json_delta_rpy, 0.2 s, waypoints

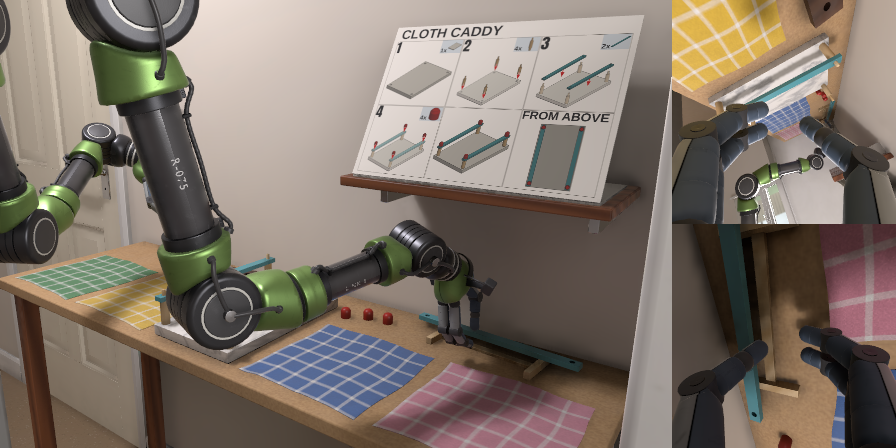R 611 -418 52, 32 -17 -93, -94 6 -34, 30, tips 0 -24 145, 12 23 146, -12 23 146. L 514 253 216, 9 -66 -74, 83 -36 42, 29, tips 0 24 145, 12 -23 147, -12 -23 147. Base. Camera -332 -792 501, 79 56 -24, 58 -81 1

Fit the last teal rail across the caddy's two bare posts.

{"right": {"position": {"x": 24.5, "y": -3.1, "z": -0.9}, "rotation": {"roll": -0.1, "pitch": -0.2, "yaw": 0.1}, "thumb": {"thumb_x": 0.0, "thumb_y": -0.1, "thumb_z": 0.0}, "index": {"index_x": 0.0, "index_y": -0.4, "index_z": -0.1}, "middle": {"middle_x": 0.0, "middle_y": 0.1, "middle_z": -0.1}}, "left": {"grip": 0.24, "thumb": {"thumb_x": 0.0, "thumb_y": 0.2, "thumb_z": 0.0}, "index": {"index_x": 0.0, "index_y": -0.1, "index_z": 0.0}, "middle": {"middle_x": 0.0, "middle_y": 0.2, "middle_z": 0.0}}}
